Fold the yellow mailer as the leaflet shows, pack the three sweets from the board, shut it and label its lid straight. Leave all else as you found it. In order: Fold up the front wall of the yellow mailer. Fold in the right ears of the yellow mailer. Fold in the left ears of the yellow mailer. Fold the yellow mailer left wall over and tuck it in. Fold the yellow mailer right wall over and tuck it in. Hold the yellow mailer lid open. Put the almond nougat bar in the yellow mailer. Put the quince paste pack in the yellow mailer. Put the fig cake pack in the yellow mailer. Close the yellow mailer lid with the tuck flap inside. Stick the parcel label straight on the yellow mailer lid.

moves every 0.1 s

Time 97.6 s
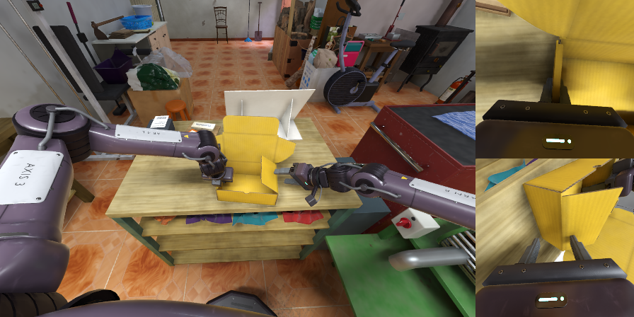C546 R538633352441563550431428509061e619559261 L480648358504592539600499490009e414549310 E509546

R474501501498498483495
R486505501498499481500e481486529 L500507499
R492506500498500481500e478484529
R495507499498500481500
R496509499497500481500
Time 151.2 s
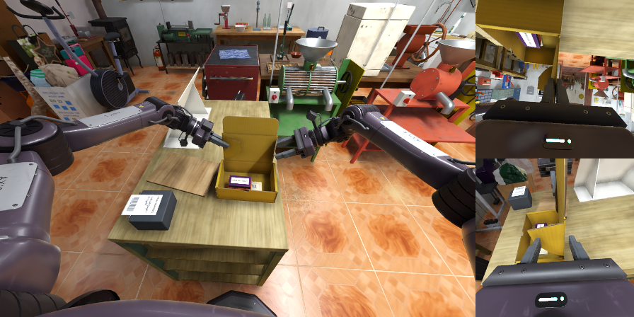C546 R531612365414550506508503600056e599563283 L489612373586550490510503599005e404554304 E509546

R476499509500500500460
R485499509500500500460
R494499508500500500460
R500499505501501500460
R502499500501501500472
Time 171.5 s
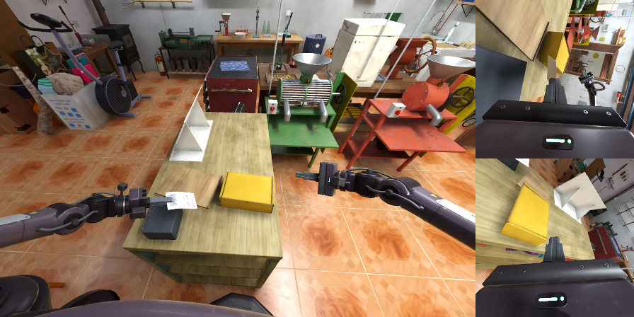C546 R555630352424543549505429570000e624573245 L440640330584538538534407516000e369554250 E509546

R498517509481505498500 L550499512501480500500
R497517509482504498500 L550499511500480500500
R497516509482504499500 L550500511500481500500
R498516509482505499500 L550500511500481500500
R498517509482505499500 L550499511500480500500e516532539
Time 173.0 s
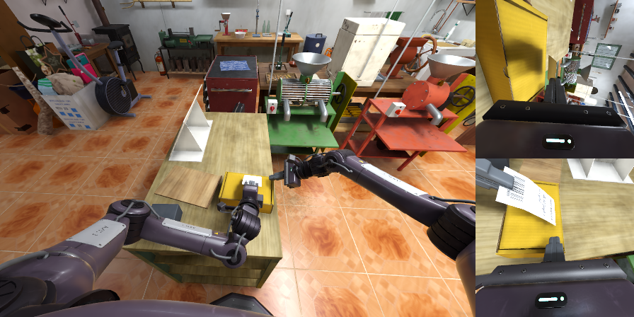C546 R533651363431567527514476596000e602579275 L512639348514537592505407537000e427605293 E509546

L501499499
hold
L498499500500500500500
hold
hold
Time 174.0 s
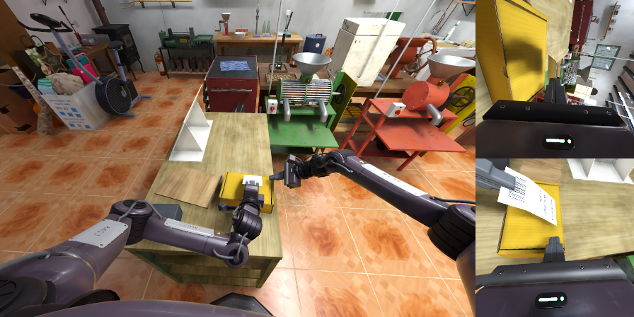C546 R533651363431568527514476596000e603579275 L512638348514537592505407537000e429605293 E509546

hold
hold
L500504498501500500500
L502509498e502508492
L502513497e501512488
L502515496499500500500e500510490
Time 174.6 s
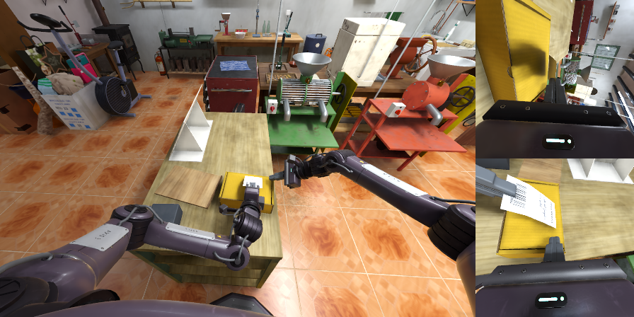C546 R533651363431568527514476596000e603579275 L513642347514537592505407536000e429608290 E509546

L500516496494500501500
R497499499 L500515496490500502500
R482500501 L499514496488500502500
R466501503 L499513496487500502500
R459502504 L498509497489500501500
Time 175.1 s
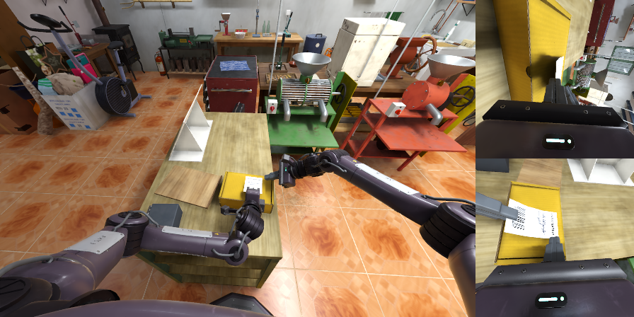C546 R526651364431567527514476596000e599580277 L513651346512553584508415552000e426610287 E509546

R462503504500501500500 L498506498493500501500
R476506502 L498502498496500500500
R492509500 L499500498
R500510499
R501509498
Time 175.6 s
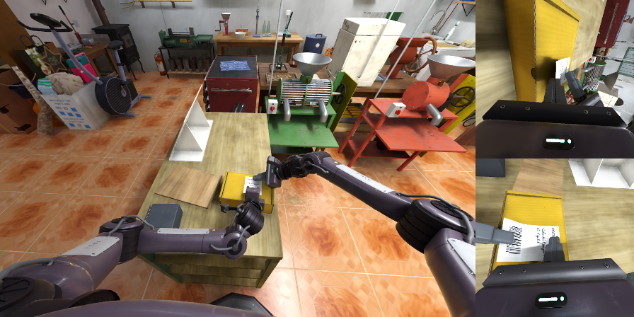C546 R516655365431567527515476596000e594584280 L513653346512559580508419558000e425612284 E509546

R501507498
hold
hold
L500499499500501500524
L500499499
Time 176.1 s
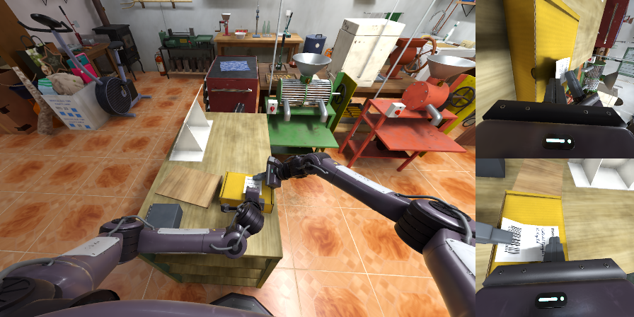C546 R516655366431566528515475596000e593584281 L513653346512559580508419558000e425612284 E509546

hold
hold
hold
hold
hold
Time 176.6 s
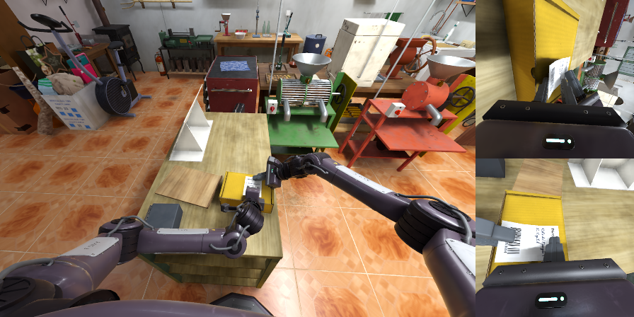C546 R516655366431566528515475596000e593584281 L513653346512559580509419558024e424612284 E509546

hold
hold
hold
L500500500
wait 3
L499499496
L498499491
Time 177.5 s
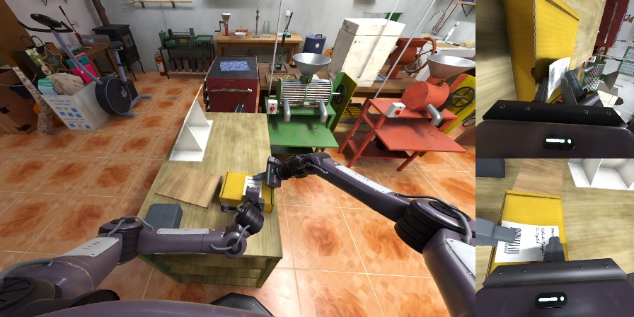C546 R516655366431566528515475596000e593584281 L513653346513559580509419558024e424612284 E509546

L497499487
L497498483
L497489478
R501506497 L497481475500500500540e515474532
R501502497 L495480478500500500540e518462542
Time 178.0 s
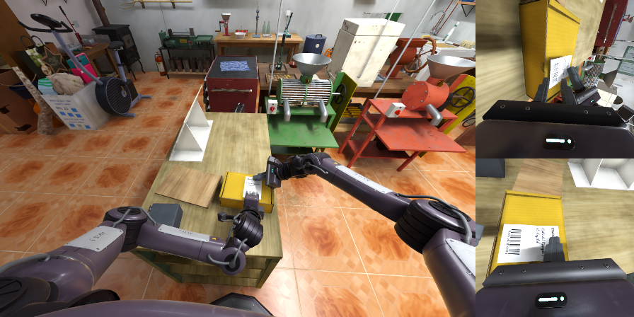C546 R516655366431566528515475596000e593584281 L512648336513559580509419558024e427606293 E509546

R501497498 L492483484499500500540e516448543
R500492499 L490484487499499501540e514445538
R499489496 L486483488499499501540e507452526
R497492477 L473481488498499501540e479468510
R494497462 L459478491497500501531e448482495
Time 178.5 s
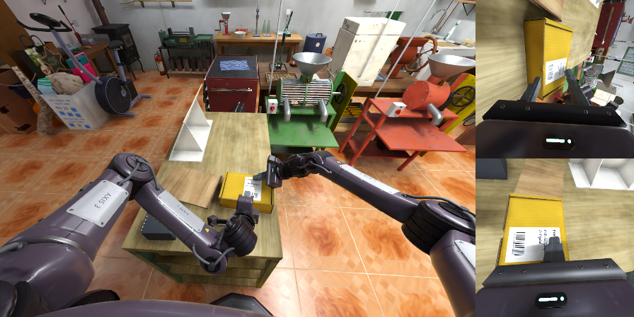C546 R515653361431567527515476596000e597583277 L503640328512561579509420560064e429579309 E509546

R495507471 L453476493497500500500e430495479
R496516489 L454478494497500500500e427505466
R498513499 L464484497e443511463
R500504501 L476491498499500500500e465514470
R502496499 L489496498e484511483
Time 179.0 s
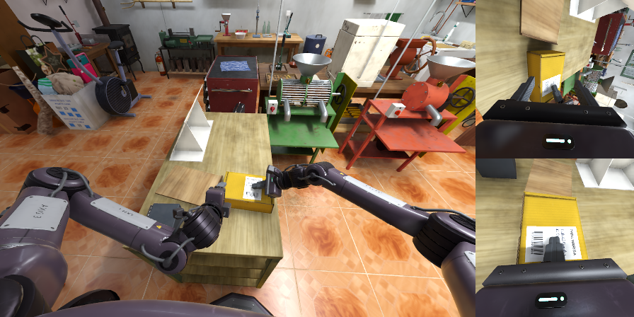C546 R515656355431567528515475596000e601586275 L484630328512564576510423563080e400579296 E509546

R502488496 Le496505495
R498487480 L502499499
R495495464e517499483
R496508471
R498516489
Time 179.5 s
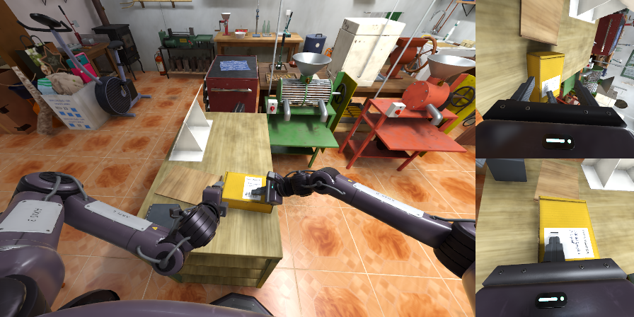C546 R513654345432567528515476596000e606585269 L482629328512564576510423563080e397579295 E509546

R499513499
hold
hold
hold
hold
hold
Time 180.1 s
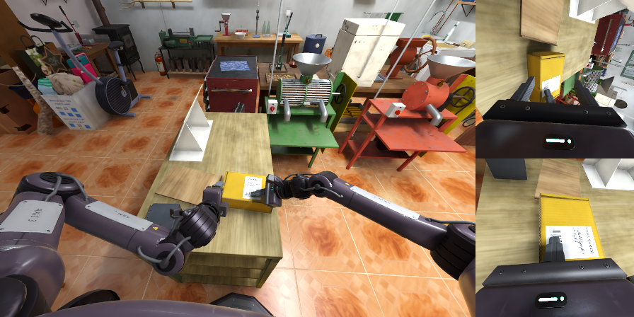C546 R513656345431567528515475596000e605586269 L483630328512564576510423563080e398579295 E509546

hold
L501499496
hold
hold
hold
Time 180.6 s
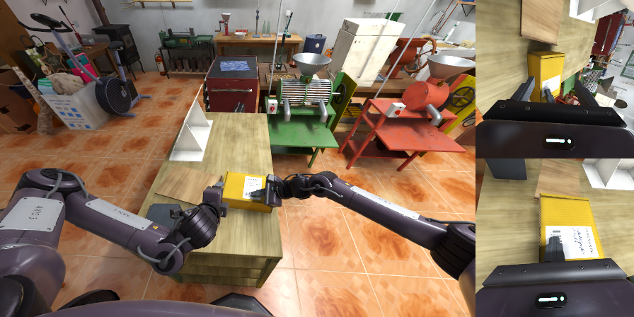C546 R513656345431567528515475596000e605586269 L483630327512564576510423563080e398578296 E509546

R502494497
R505483497500500499540
R517476497500500500540
R532478494500500500540
R541481492500500500540
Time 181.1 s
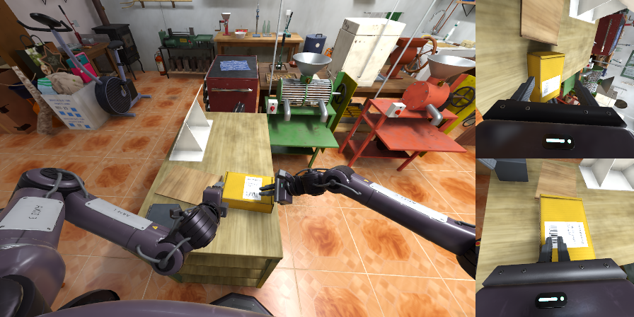C546 R523647343432567528515476596017e611582264 L483630327512564576510423563080e398578296 E509546

R544483492500500500540
R544483493500499500540
R543484492500499500540
R543484493500500500527e514482482
R541485492
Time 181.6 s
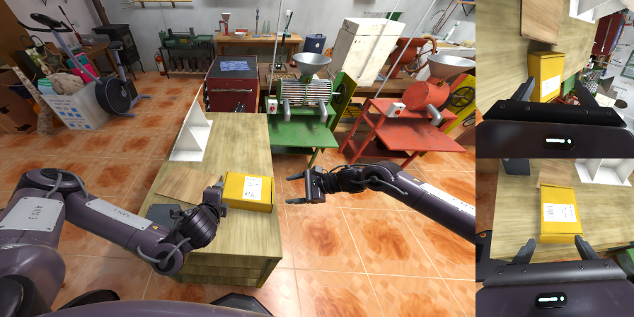C546 R545639340431567528515476596081e621573252 L483630327512564576510423563080e398578296 E509546

R531487494
R520492496
R510496498
hold
R499499499
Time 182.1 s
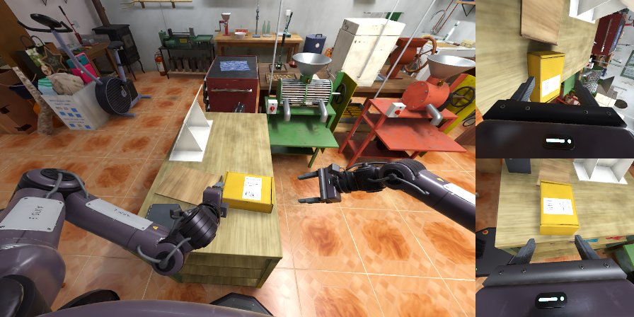C546 R555636338431567528515476596080e623569248 L483630327512564576510423563080e398578296 E509546

hold
R499499499
hold
hold
hold
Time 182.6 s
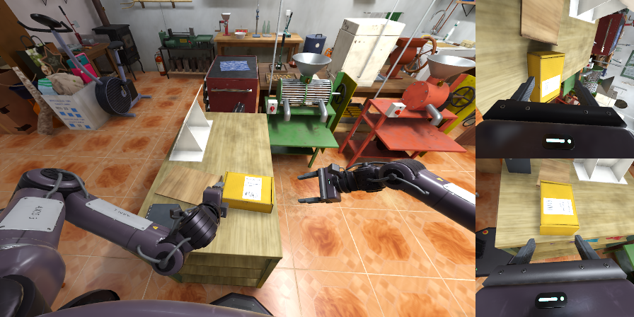C546 R555636338431567528515476596080e623569248 L483630327512564576510423563080e398578296 E509546

hold
hold
hold
hold
hold
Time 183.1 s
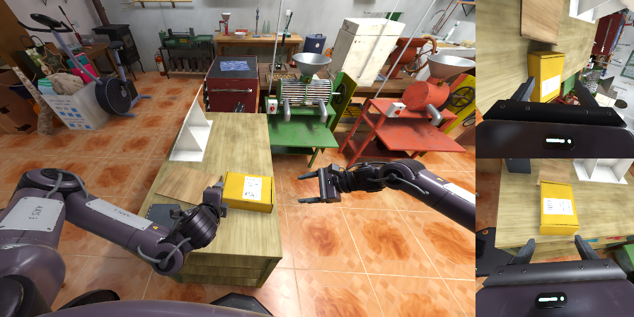C546 R555636338431567528515476596080e623569248 L483630327512564576510423563080e398578296 E509546

done
